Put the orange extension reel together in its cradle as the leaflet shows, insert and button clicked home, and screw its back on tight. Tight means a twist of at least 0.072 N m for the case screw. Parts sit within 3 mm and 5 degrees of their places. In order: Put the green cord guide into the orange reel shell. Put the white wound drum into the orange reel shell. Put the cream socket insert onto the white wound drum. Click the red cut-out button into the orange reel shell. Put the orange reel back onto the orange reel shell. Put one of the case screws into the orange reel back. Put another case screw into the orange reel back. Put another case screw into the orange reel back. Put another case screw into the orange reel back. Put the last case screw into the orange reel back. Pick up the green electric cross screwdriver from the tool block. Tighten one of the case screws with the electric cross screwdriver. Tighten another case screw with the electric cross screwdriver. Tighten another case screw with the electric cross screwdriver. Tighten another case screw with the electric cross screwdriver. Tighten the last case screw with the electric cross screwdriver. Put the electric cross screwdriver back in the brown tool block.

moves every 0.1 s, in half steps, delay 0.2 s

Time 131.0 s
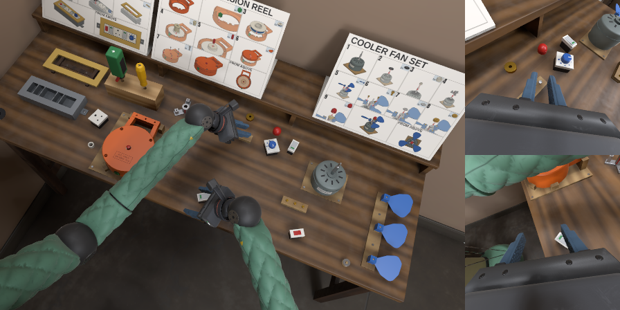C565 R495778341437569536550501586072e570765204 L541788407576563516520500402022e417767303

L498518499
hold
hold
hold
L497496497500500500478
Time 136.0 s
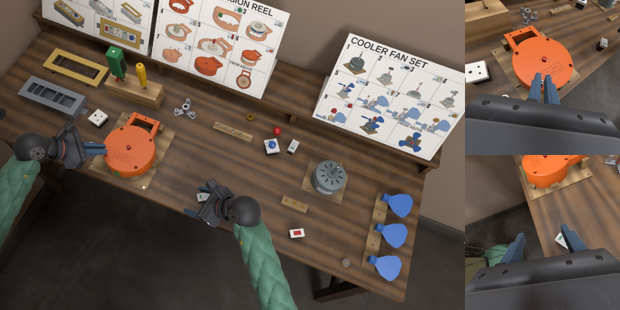C565 R495778341437569536550501586072e570765204 L424778380571563532541500409008e334787256

L502506494
L501516492501500498500
L500520494
L500520496
L501518498
L501516498
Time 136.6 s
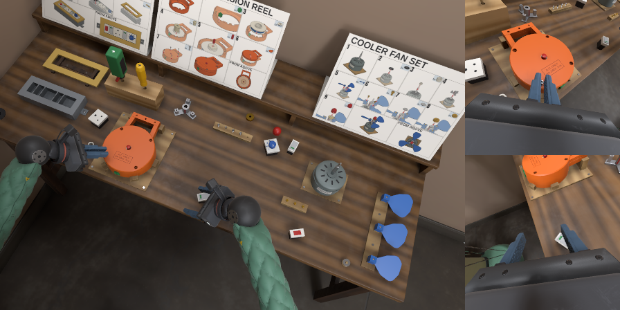C565 R495778341437569536550501586072e570765204 L425782379571562532541500409008e334788254

hold
L499500497500500500511
hold
hold
hold
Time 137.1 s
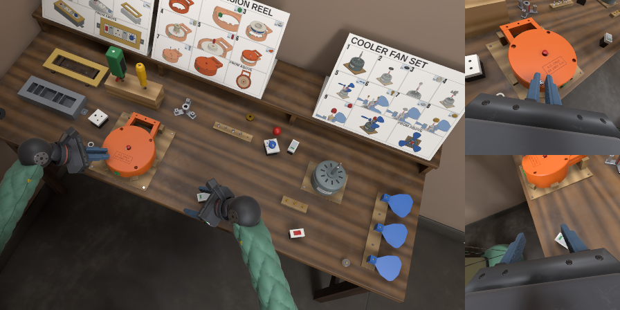C565 R495778341437569536550501586072e570765204 L425784379571563532540500409019e334788253

L500498500
hold
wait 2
L509472499500500500503e514502518
L523450502e524502533
L557454513e546504548
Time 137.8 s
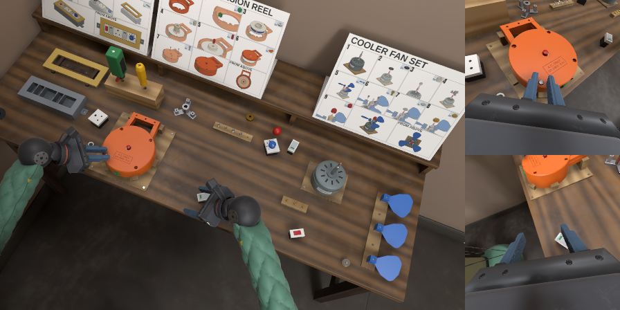C565 R495778341437569536550501586072e570765204 L425783380571563532540500409019e335788254

L592480522e569506554
L615492529e587506559
L615494529e589504553
L612496528e588502551
L614496526e590498549
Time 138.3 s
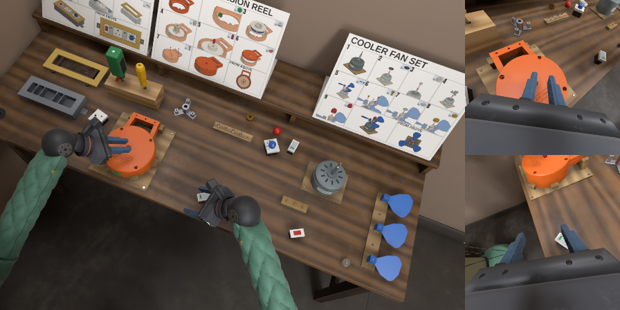C565 R495778341437569536550501586072e570765204 L448778386571563531540500409022e351789266

L614494526501500498500e593494548
L613494528e591490548
L613496528e594488546
L613496528e592484546
L613496528e592480544
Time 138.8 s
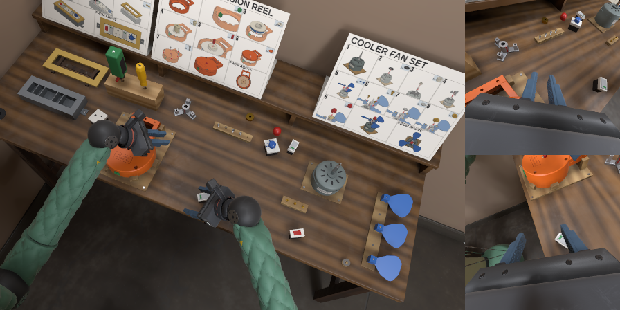C565 R495778341437569536550501586072e570765204 L477777393572562531540500408022e373788277

L609496529e591476543
L612494528503500499500e591472543
L613494530e591466543
L609498529e589464541
L607500528
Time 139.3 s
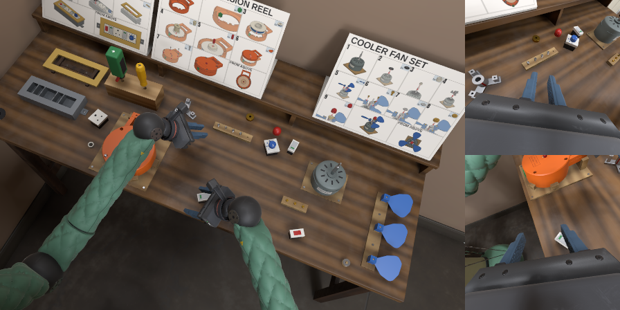C565 R495778341437569536550501586072e570765204 L507777401572562532540500408022e396782287

L594516523
L574530520
L544536513
L526528506
L508516501
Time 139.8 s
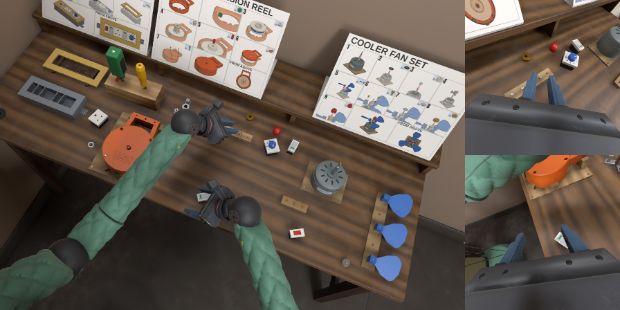C565 R495778341437569536550501586072e570765204 L530783407572562532540500408022e412775294

L498504499
hold
hold
hold
hold
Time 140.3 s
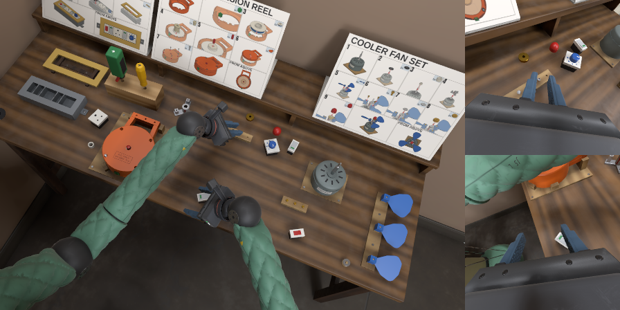C565 R495778341437569536550501586072e570765204 L531785408572562532540500408022e412775294

L496498500
hold
L496496500
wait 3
L510508506e523488507
L522520510499498497500e532482512
L522530510e527482513
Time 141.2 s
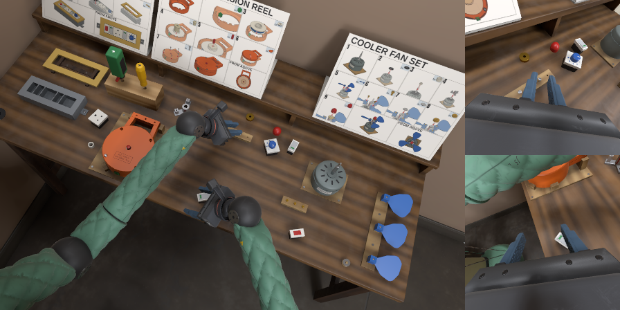C565 R495778341437569536550501586072e570765204 L531785408572562532540501408022e413774294

L512534507e517486511
L504526501e512490509
L501516498e510492508
hold
L498500499
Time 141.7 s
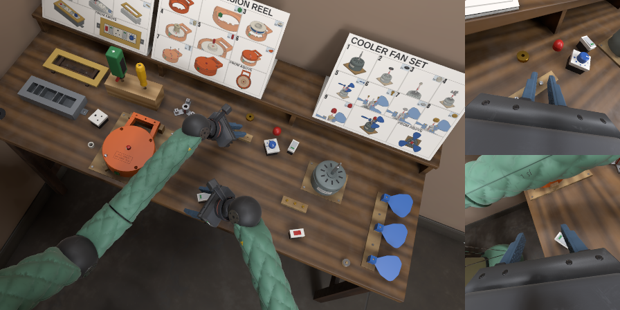C565 R495778341437569536550501586072e570765204 L535793410572561532541499409022e416773294

hold
L496496499500500500478
hold
hold
hold
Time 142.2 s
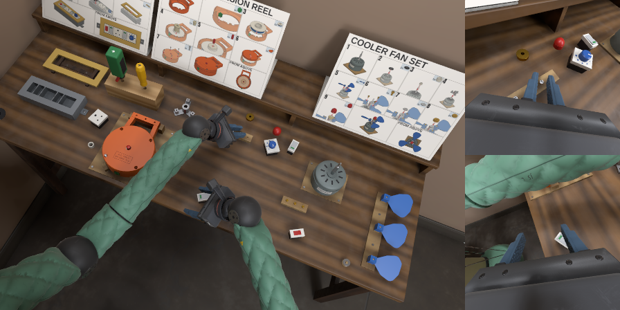C565 R495778341437569536550501586072e570765204 L535794410572561532541500409008e416773294

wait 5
L499496497
hold
hold
L498496499
L498494499
L498488499
L498476499
L498446499
L492418499e510486519
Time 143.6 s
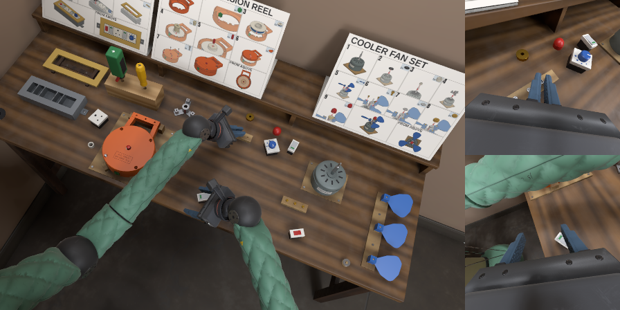C565 R495778341437569536550501586072e570765204 L535793410572561532541500409008e416773294

L467410498e495494513
L440424494500498500500
L410454494500494500500
L391480495500494500500e441526486
L380498495498494499500e433530479
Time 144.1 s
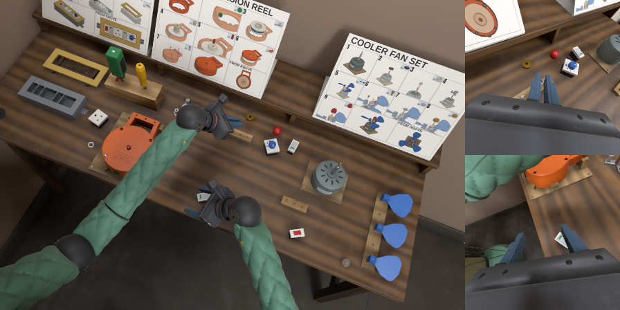C565 R495778341437569536550501586072e570765204 L528775409572561533542500409008e410775294

L383500494499494497500e433526479
L383500494500492500500e431524478
L384500494500492500500e431520478
L384498494500494500500e432518481
L383498494500494500500e431516480
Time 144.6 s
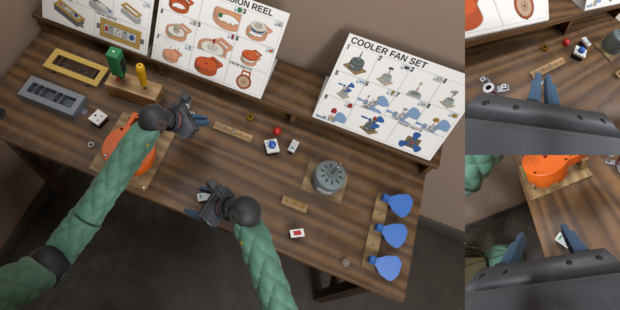C565 R495778341437569536550501586072e570765204 L498774408570561538548500412008e391782287

L381498493500492500500e431516480
L383500494500492500500e431512478
L385500493500494500500e434508477
L383498494500494500500e433506479
L385498493500494500500e434506477
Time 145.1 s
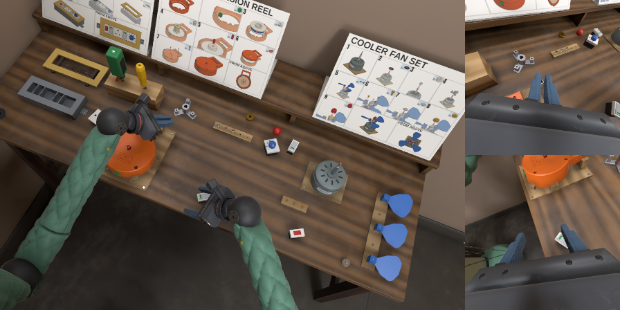C565 R495778341437569536550501586072e570765204 L468774407567561542554500416008e372787279

L387500493500494500500e436504478
L395502494500494500500e442500478
L414506495499494497500
L441514497
L467520496
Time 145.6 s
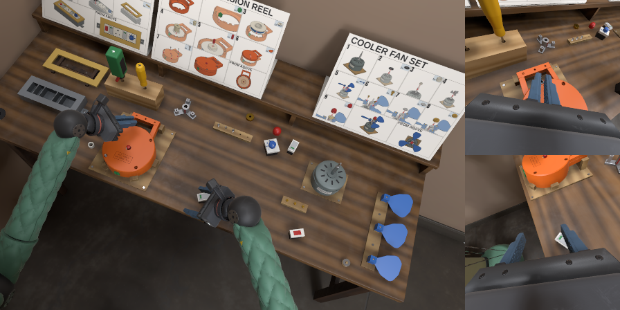C565 R495778341437569536550501586072e570765204 L440775405565561546558499419008e355788272

L485512499
L496504499
hold
hold
hold
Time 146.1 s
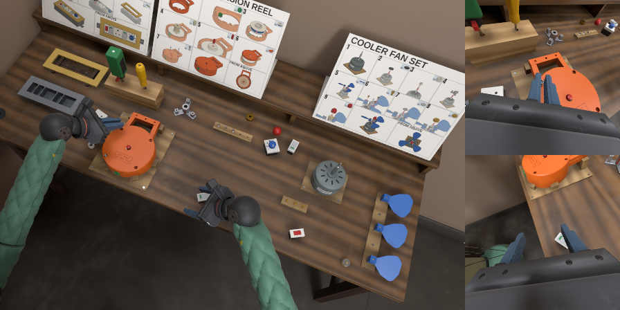C565 R495778341437569536550501586072e570765204 L434779405565561546559499419008e352788270

hold
hold
L501498496
hold
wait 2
L500506500501500503500
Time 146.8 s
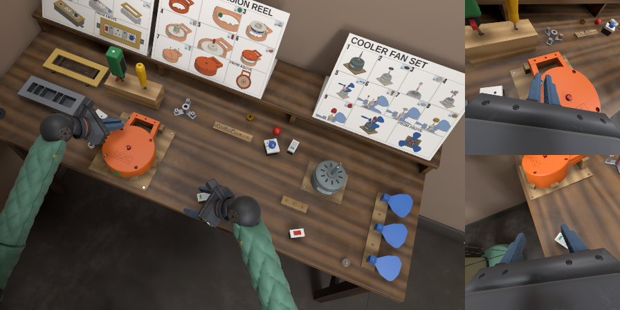C565 R495778341437569536550501586072e570765204 L434779405565561546559499419008e352788269

L500516500
L500518500
L499516497
L499512497
L499510497
L499504497
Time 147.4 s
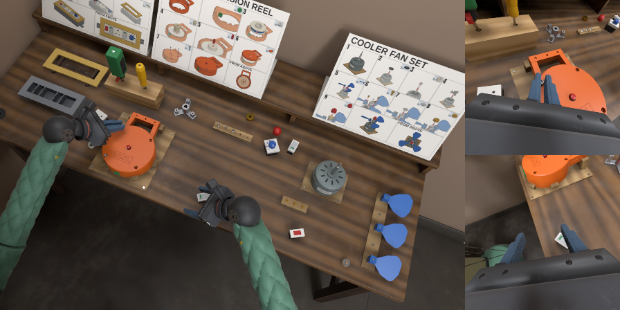C565 R495778341437569536550501586072e570765204 L434783405564561546559500419008e352789268

L499500497502500501511
hold
L500498500500500500500
Le512500507
hold
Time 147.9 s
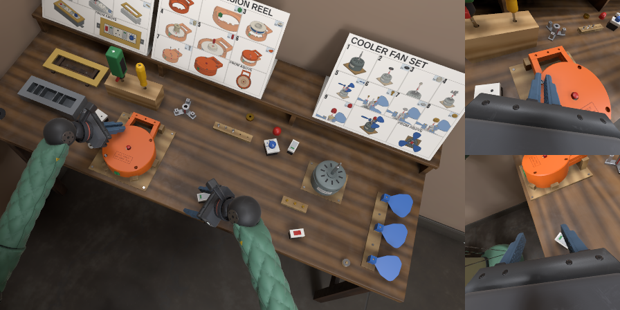C565 R495778341437569536550501586072e570765204 L434784405564561547559500419019e352789268

hold
L499496497
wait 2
L505474498500500500503
L518454498500502500500
L552458503500506500500e534494541
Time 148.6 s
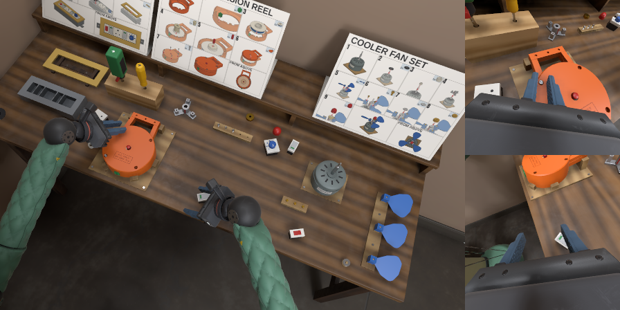C565 R495778341437569536550501586072e570765204 L434784405564561546559500419019e353789268

L588478506499510502500e555494547
L609490505499512502500e569492548
L611494506500512500500e568490545
L612496504500512500500e569488543
L612496504502512501500e571486544
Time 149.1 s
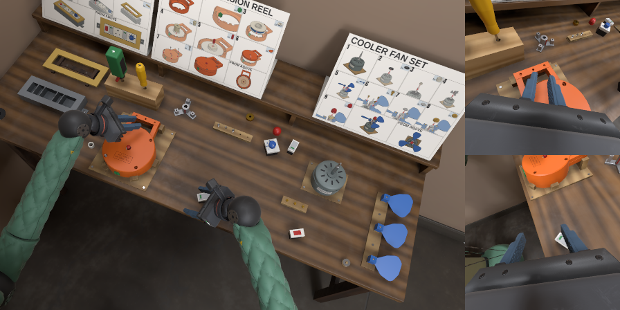C565 R495778341437569536550501586072e570765204 L452778406567562542553500415022e365787278

L607496505501512503500e571482544
L612498504499512502500e573480545
L607498505500510500500e573476545
L611498506500512500500e575474544
L607496506500512500500e573470543
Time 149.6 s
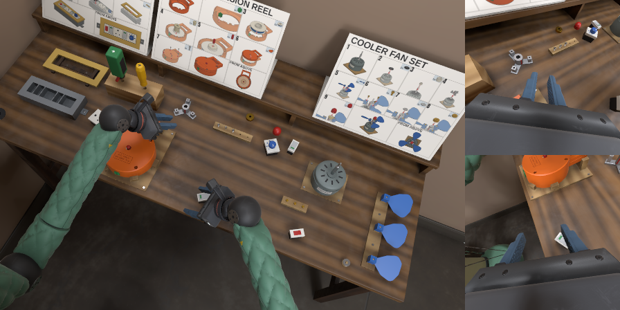C565 R495778341437569536550501586072e570765204 L482778408570563534544501410022e382783288

L611494506500512500500e577466544
L607498505499510502500e576464542
L606502504499510502500e577464540
L586516505500508500500e564468529
L568530502500506500500e552474520
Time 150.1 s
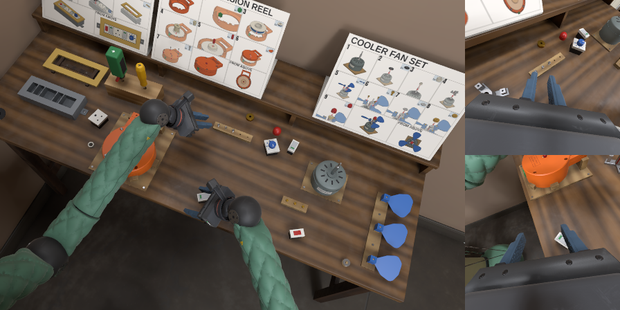C565 R495778341437569536550501586072e570765204 L511778410572564527534501406022e400776297

L540532502e534484511
L521526502e523490507
L506514500
hold
hold
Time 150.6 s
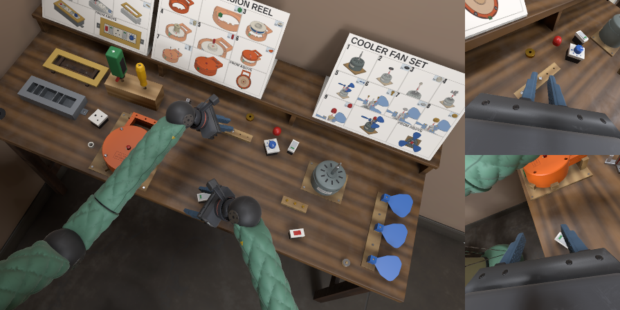C565 R495778341437569536550501586072e570765204 L524786411573564524531500405022e407773299

hold
hold
hold
L496496500
hold
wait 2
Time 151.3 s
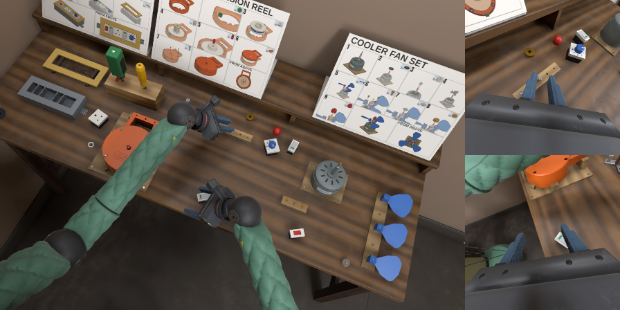C565 R495778341437569536550501586072e570765204 L524786411573564524531501405022e407773299

L511504504501500498500
L525514507
L523526507
L512532502
L502528501
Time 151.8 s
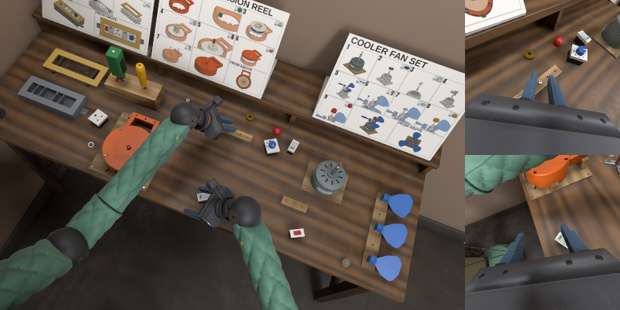C565 R495778341437569536550501586072e570765204 L528789412574563524531500405022e410771300

L500518500
L496508499501500498500
hold
hold
L498496499500500500478
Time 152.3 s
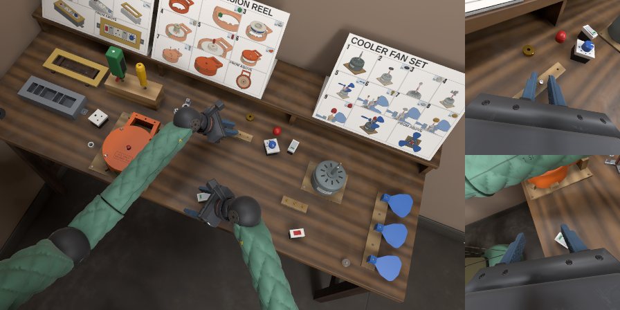C565 R495778341437569536550501586072e570765204 L529794412574563524531500405022e410772299

hold
L498496499
hold
hold
hold
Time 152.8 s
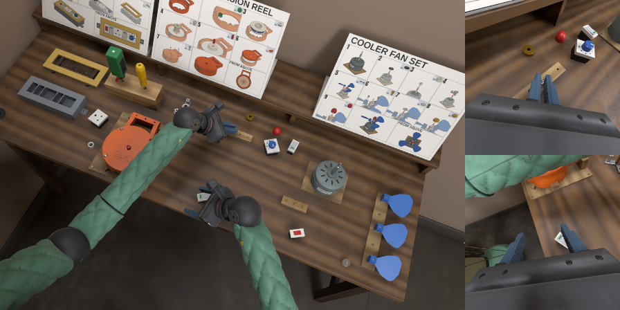C565 R495778341437569536550501586072e570765204 L529794413574563524531500405008e410772299

L498488499
L498476499e514488509
L496446499e514486514
L493418495e509486516
L472408485e491496512
L447420471e470510499
L419452459e448528480
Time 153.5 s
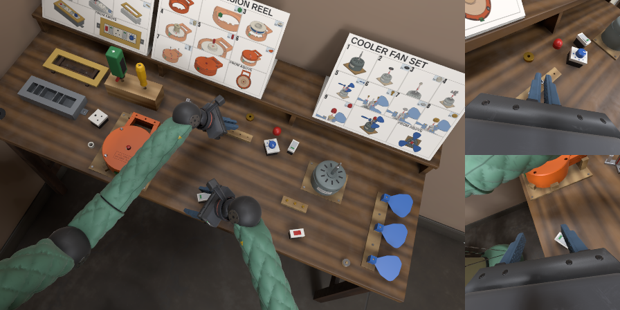C565 R495778341437569536550501586072e570765204 L528782412574563525531501405008e409771300

L404480448e434536466
L397498446e426538459
L395500445e425536456
L397502446e427532457
L394502442e422530453
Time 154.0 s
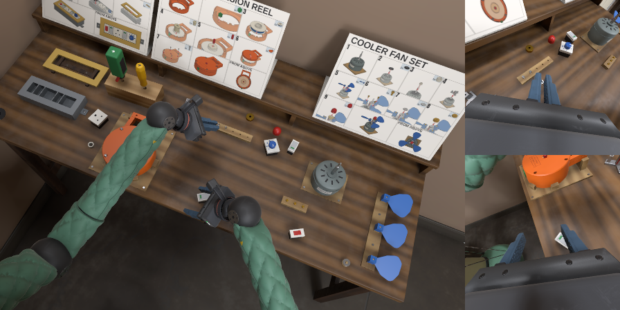C565 R495778341437569536550500586072e570765204 L506774401574563525531501405008e391781290

L395500443e420526452
L395500443e420522452
L395500445e420518450
L393502444e419514448
L395502445e421510449
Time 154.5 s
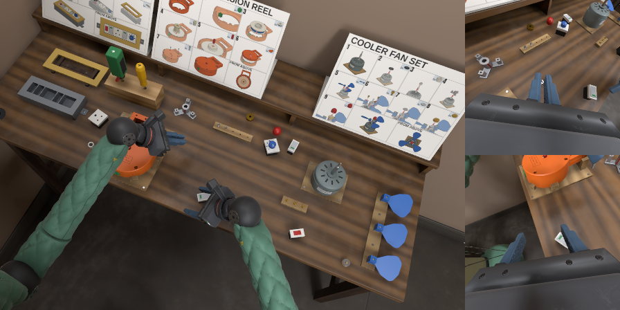C565 R495778341437569536550501586072e570765204 L480774386574563525531501405008e370788276

L397502446e422508447
L409502452e431504452
L422508457e440502456
L448516469
L468520483
